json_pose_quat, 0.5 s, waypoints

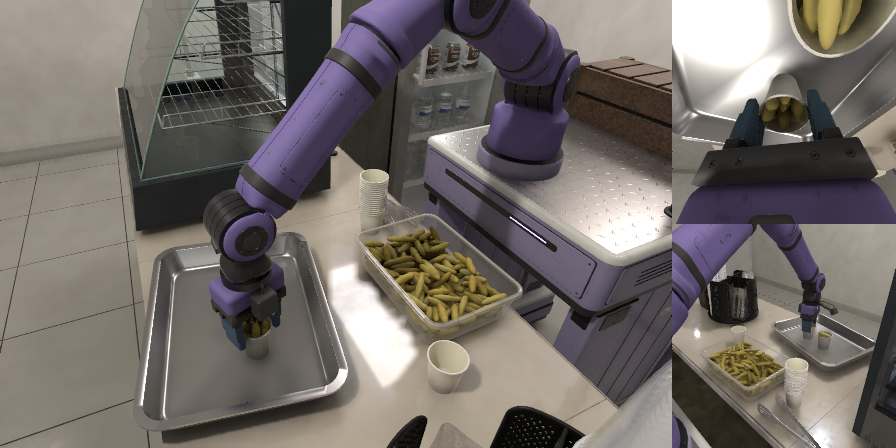R 943 134 59, 0 0 -100, -94 -34 0, 54. Camera 1023 595 569, -35 -74 -58, -91 42 1
{"arm": {"position": [0.943, 0.134, 0.059], "rotation": [0.002, -0.819, 0.574, -0.001], "gripper": 0.054}}

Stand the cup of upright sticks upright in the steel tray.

{"arm": {"position": [0.942, 0.135, 0.058], "gripper": 0.071}}
